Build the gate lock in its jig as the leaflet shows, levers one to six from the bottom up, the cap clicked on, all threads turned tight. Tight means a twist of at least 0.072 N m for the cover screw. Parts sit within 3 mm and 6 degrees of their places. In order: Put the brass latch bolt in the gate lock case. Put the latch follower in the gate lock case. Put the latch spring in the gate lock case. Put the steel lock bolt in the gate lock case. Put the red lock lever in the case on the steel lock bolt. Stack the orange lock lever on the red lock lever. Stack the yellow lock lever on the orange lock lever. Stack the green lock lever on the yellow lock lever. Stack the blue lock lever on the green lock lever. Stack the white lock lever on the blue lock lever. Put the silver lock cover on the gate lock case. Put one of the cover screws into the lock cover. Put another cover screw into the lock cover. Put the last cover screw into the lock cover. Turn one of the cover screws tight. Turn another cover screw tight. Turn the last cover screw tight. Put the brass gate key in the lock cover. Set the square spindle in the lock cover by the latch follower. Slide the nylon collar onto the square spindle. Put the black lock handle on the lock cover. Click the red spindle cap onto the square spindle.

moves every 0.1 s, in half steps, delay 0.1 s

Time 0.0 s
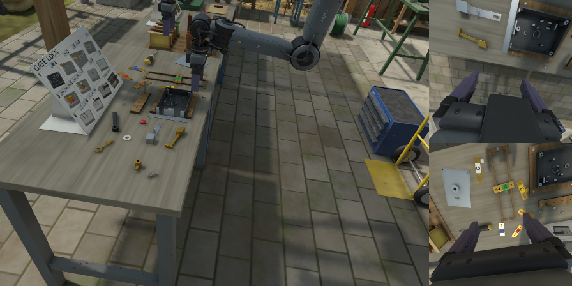C540 R463632606500600500486500401094e554571612 L501643506500600500514500599094e590598495

hold
B502502503
B506509511
B511518522
B516526533
B521534543
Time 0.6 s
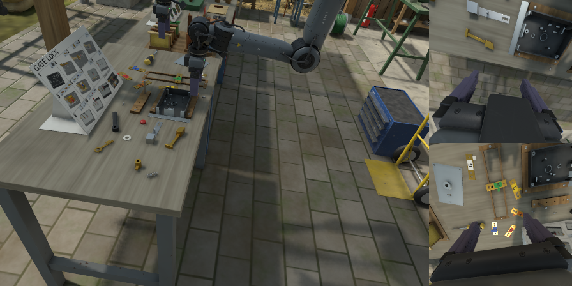C540 R457632594500600500491500400094e549571606 L499643496500600500509500600094e589598490

B525541552
B529547558
B531552564
B532556568
B533557570
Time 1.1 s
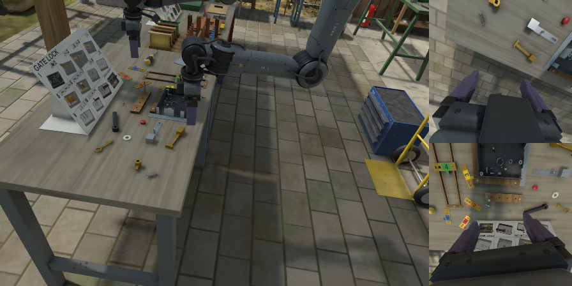C540 R435632535500600500513500401094e523571569 L497642448500600500487500599094e586598464

B534558571
B533557570
B531554567
B528551563
B525545556
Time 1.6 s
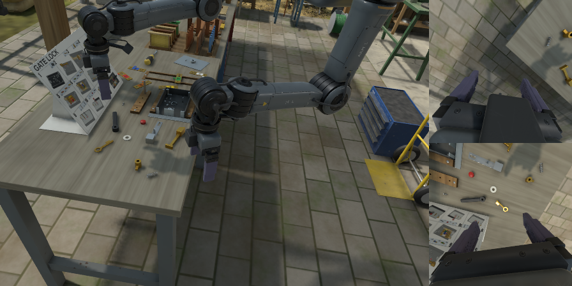C540 R426632457500600500539500408094e502571513 L509642389500600500462500592094e591598429

B523539548
B519531539
B514523529
B509514519
B504506508
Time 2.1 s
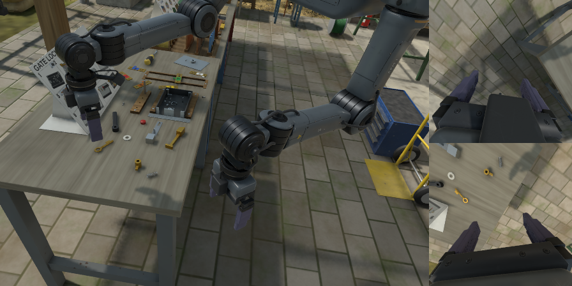C540 R432632412500600500552500415094e497571475 L524642358500600500448500585094e599598408

hold
hold
hold
hold
hold
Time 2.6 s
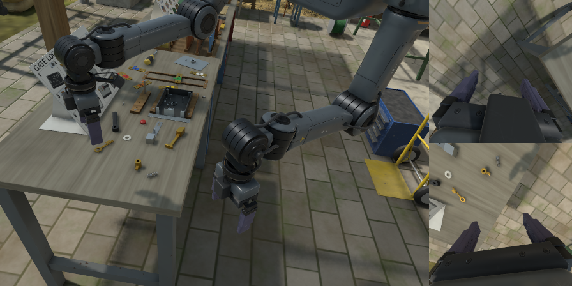C540 R432632410500600500553500415094e497571472 L525643357500600500447500585094e600598406

hold
R509508513500496500460 L499500498497500505500
R522518528500492500460 L497500497494500511500
R537530548500488500460 L498502501492500512500
R546536558500484500500 L497500500492500512500
R551542567500482500500 L497500497492500512500
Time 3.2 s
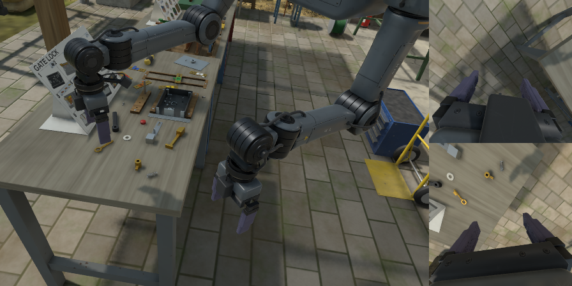C540 R436635416500600500558500418094e502578478 L524643357494600496447500585094e603598408

R555546572500480500460 L497500497492500512500
R556546573502480499466
R555546574502480499500 L498500501498500504500
R555544572500480500500
R556544573500480500500
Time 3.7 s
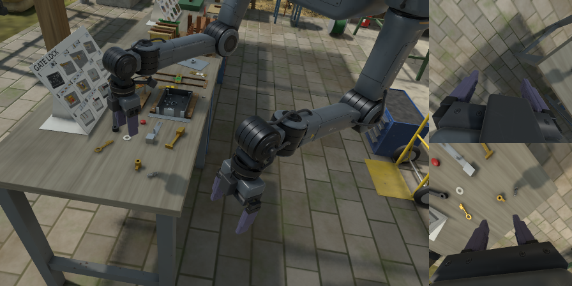C540 R451647436500600500572500431046e519593495 L523642356485598491447500585094e607599411

R556546573500480500500
R555546572500480500500
R556546573502480499500
R555544574500480500500
R556544573500480500500
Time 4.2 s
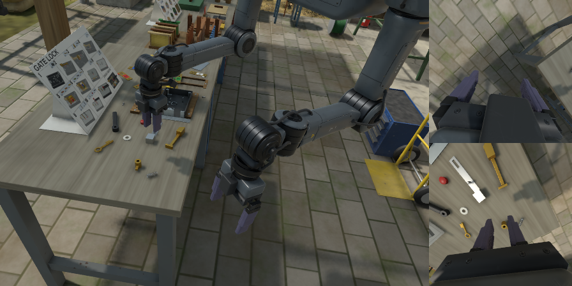C540 R467660456500600500584500446032e537598511 L523643356485598491447500585094e607599411

R555546572500480500500
R551542567500480500500
R547536563500482500500
R537530548502488499500
R523520533502492499500
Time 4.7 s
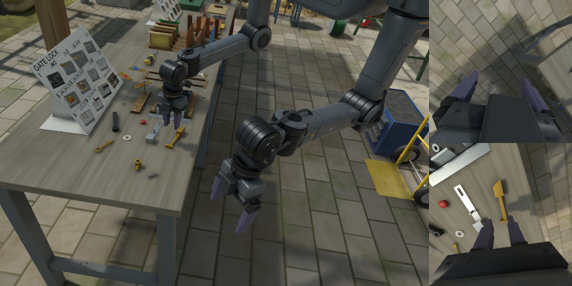C540 R481671475500600500593500463032e553597526 L523643356485598491447500585094e607599411

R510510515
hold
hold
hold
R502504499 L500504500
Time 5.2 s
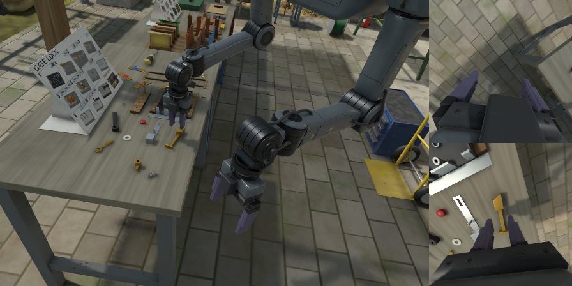C540 R484674479500600500594500466032e555597529 L523643356485598491447500585094e607599411

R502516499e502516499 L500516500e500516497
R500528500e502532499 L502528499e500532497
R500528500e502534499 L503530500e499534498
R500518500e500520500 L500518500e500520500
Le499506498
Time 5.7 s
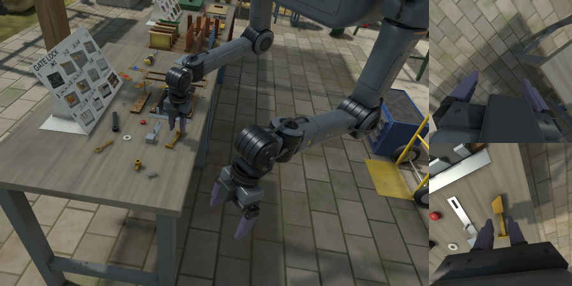C540 R485680479500600500594500466032e555602529 L524648356485598491447500585094e607604411

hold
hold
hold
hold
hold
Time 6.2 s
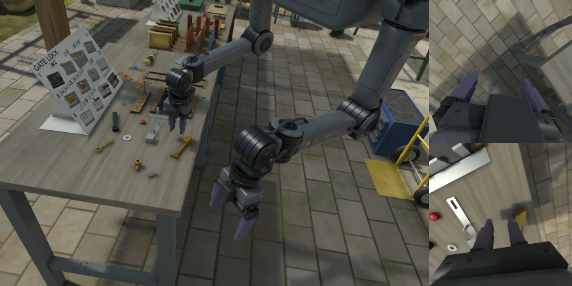C540 R485680479500600500594500466032e555603529 L523648356485598491447500585094e607605411

hold
R505500488
R513500473498502501500
R523498456498506501500
R529498445500508500500
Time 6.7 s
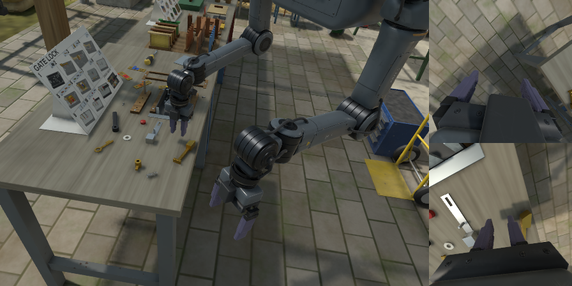C540 R487680475500600500594500465032e555603530 L523648356485598491447500585094e607605411

R531500441500508500500
R531500444500506500500
R526500456499506498500
R518500469
R508500485500502500500
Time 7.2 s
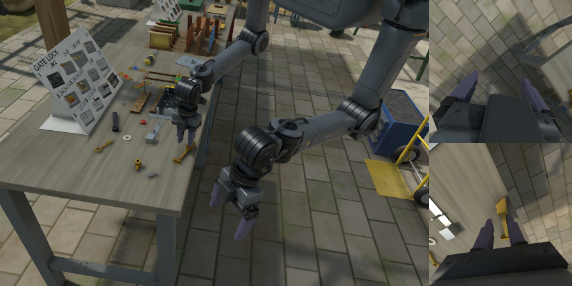C540 R494680461500600500591500459032e551603528 L523648356485598491447500585094e607605410

R502500496
hold
hold
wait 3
R500512500
R502526499
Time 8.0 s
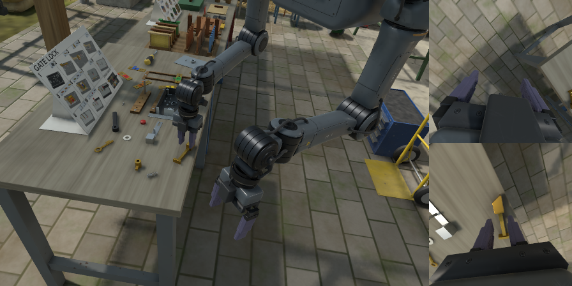C540 R495680460500600500591500458032e551603528 L523648356485598491447500585094e607605411

R500534500
R500536500
R500532500
R501524502
R500518500
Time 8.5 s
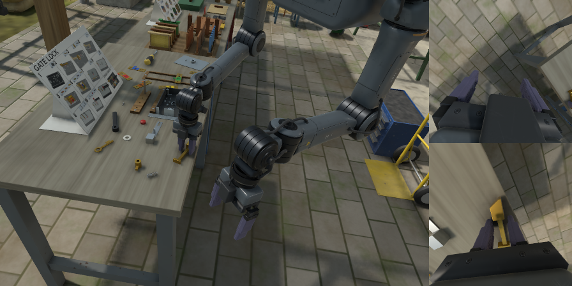C540 R495688460500600500591500458032e548604527 L523648356485598491447500585094e607605410

R500512500
R499510498
hold
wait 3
R500504500
R501496502498500501468
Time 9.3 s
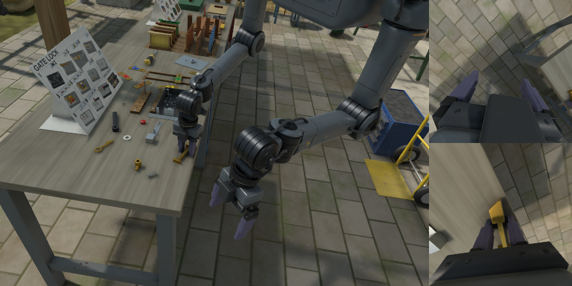C540 R495690460500600500591500458032e547604526 L523649356485598491447500585094e607605411

L500498500
hold
hold
R500498500
hold
hold
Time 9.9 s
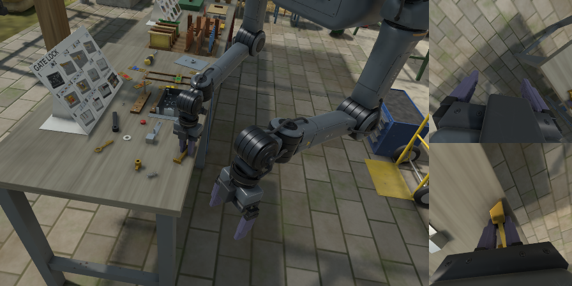C540 R495690460500600500591500458022e548604527 L524648356485598491447500585094e607605410

hold
hold
hold
hold
hold
R499498498500500500510
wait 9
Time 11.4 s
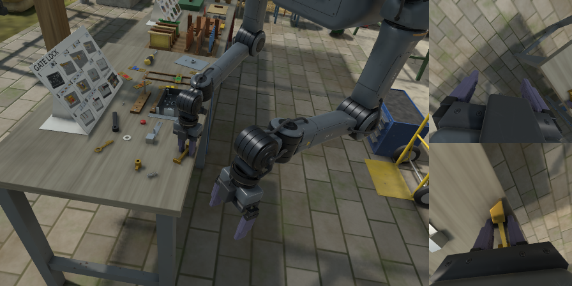C540 R495689460500600499591500458032e548604527 L523648356485598491447500585094e607605410

R500494500
R498484501
R501472502
R501464502
R500464500
R499470498
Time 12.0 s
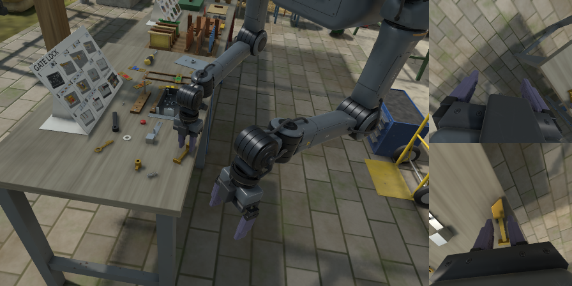C540 R495684460500600499591500458032e550603528 L523648356485598491447500585094e607605411

R500482500
hold
hold
R500500500
hold
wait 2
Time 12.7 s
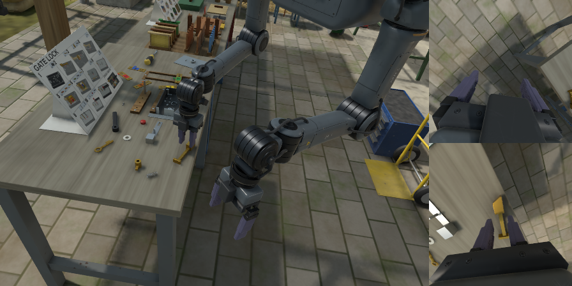C540 R495679460500600499591500458032e551603528 L523648356485598491447500585094e607605411

hold
hold
hold
R500502500
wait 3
R501512502502500499500
R503524503
R501532502
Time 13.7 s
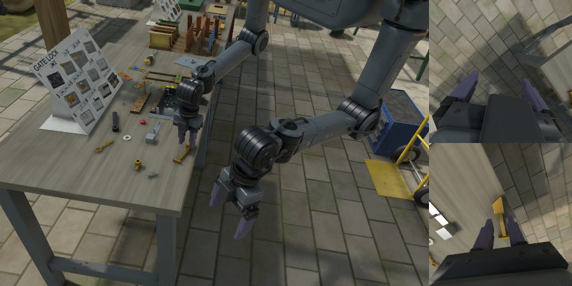C540 R495681460500600500591500458032e551603528 L523648356485598491447500585094e607605410

R500536500
R500532500
R500524500
R500512500
R500504500
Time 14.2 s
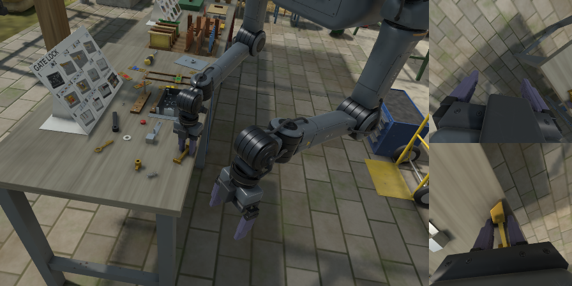C540 R495689461500600500591500458032e548604527 L523648356485598491447500585094e607605410

hold
R500500500500500500468
hold
hold
hold
hold
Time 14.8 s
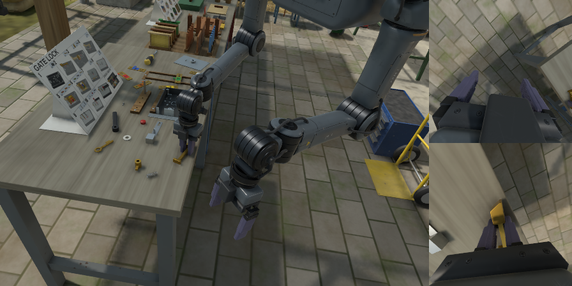C540 R495690461500600500591500458022e548604527 L523648356485598491447500585094e607605410

hold
hold
hold
R500500500500500500510
R500500500500500500506
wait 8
R499500498
R498500494
R498500491500500500472
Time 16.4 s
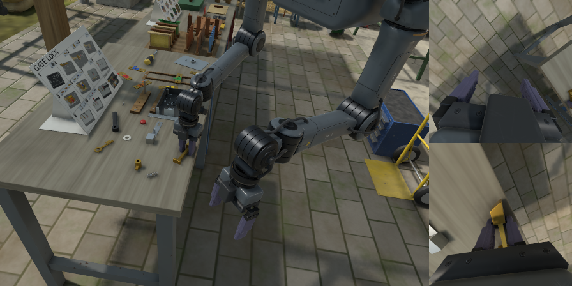C540 R495690461500600500591500458028e548604527 L523648356485598491447500585094e607605410

hold
hold
R498500501
hold
hold
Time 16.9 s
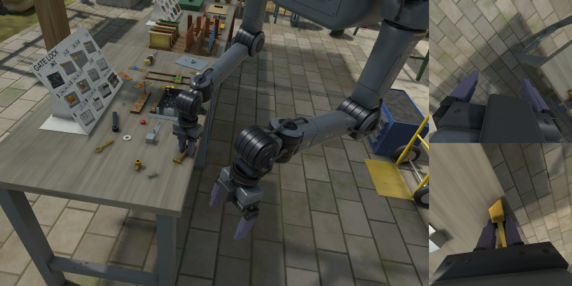C540 R495690460500600500591500458017e547604526 L523648356485598491447500585094e607605410

hold
hold
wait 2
R500480500
R498456501500502500500
R495434510500514500500
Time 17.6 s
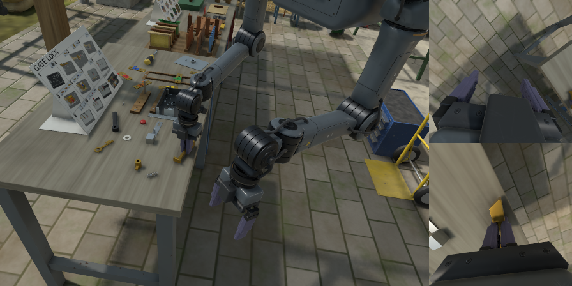C540 R495687460500600500591500458010e548604527 L524648356485598491447500585094e607605410

R491426524500528500500
R485448540500546500500
R478476554500562500500
R475492559500570500500
R475498559500570500500
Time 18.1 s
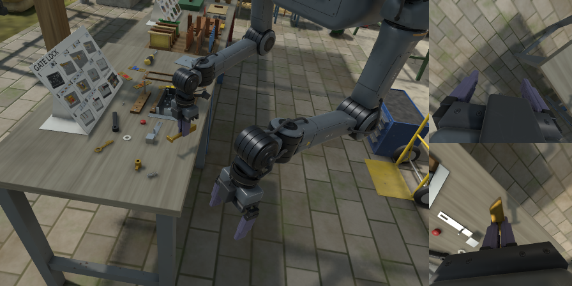C540 R491674470500600500566500425010e557602528 L523648356485598491447500585094e607605411

R475500559503570500500
R475500559503570500500
R473498561500570500500
R475498559500570500500
R475498559501570502500
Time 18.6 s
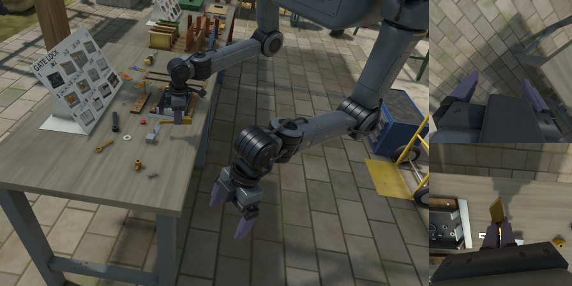C540 R484674486501600500505500400010e563602525 L523648356485598491447500585094e607605411

R475498559501568502500
R475498559500570500500
R475498559500570500500
R475498559500568500500
R475498559500570500500
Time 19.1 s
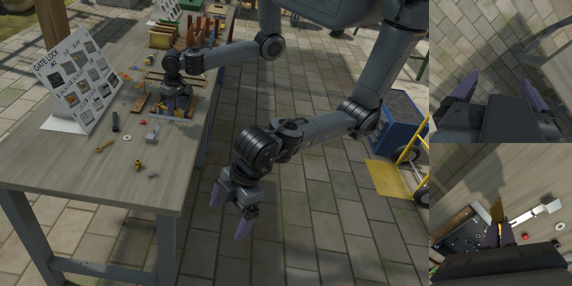C540 R477674503500600500441500419010e564602517 L524648356485598491447500585094e607605411

R475498559503570500500
R475498559503568500500
R473498561500568500500
R476500558500570500500
R477504555500566500500
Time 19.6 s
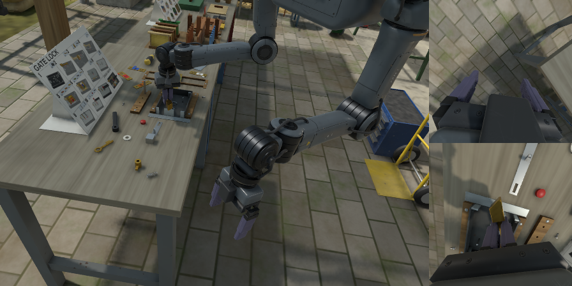C540 R470674519500600500404500474010e557603511 L524648356485598491447500585094e607605411

R477510552501558502500
R485520534501540502500
R493526519502522499500
R498518507
hold
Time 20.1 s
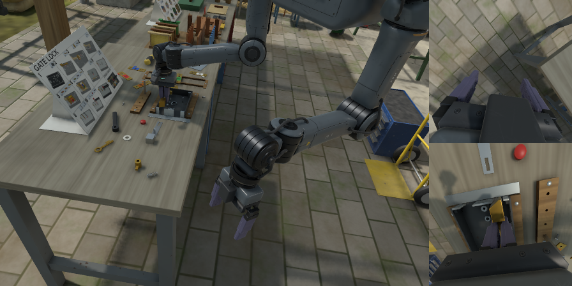C540 R466679529501600500401501514010e548604506 L524648356485598491447500585094e607605411

hold
hold
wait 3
R500508500
R500516500500498503500
R500512497
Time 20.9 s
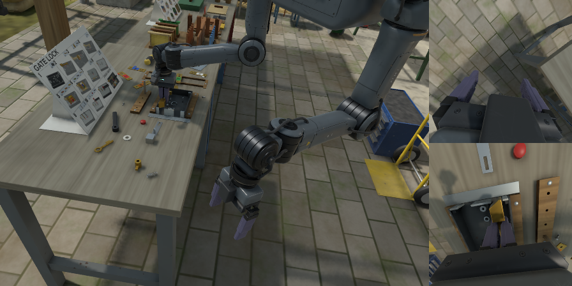C540 R466680529501600500401500513010e547604505 L523648356485598491447500585094e607605410

hold
hold
hold
hold
R499504496
R496510490
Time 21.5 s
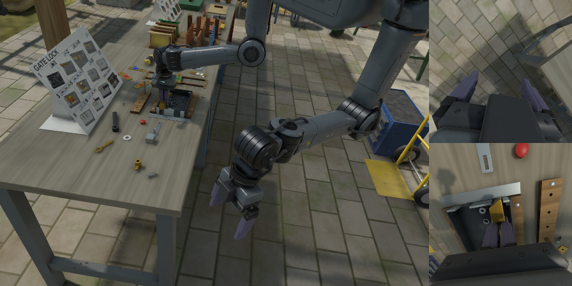C540 R466682529499600500401499512010e547604503 L523648356485598491447500585094e607605410

R497518487
R498524491
R497522497
R500518500
R500512500
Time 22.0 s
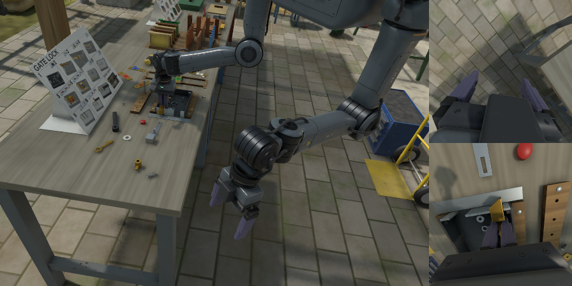C540 R466687527500600501401499513010e545603501 L524648356485598491447500585094e607605410

hold
hold
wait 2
R499502498500500500510
R499502498500500500506
hold
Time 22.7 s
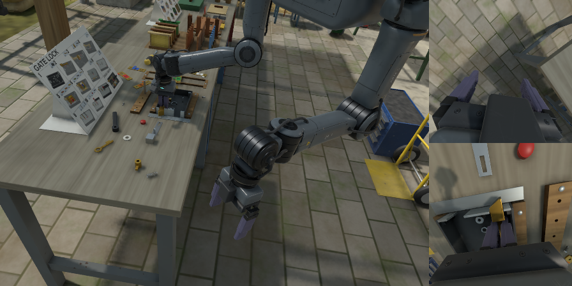C540 R466688527500600499401500513010e544603500 L524648356485598491447500585094e607605411

hold
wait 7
R501502502
hold
hold
R503484500
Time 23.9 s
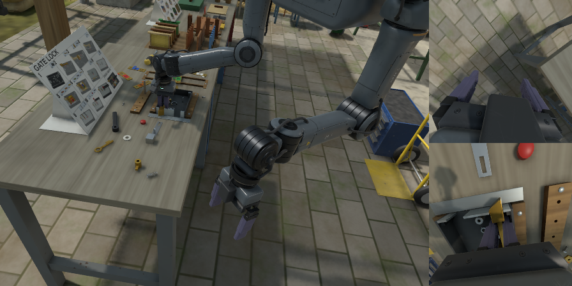C540 R466688527499600500401499512016e544603500 L523648356485598491447500585094e607605410

R502464499502498499528
R496444490500492500500
R495436473500484500500
R491452438500468500500
R490480413499454498500
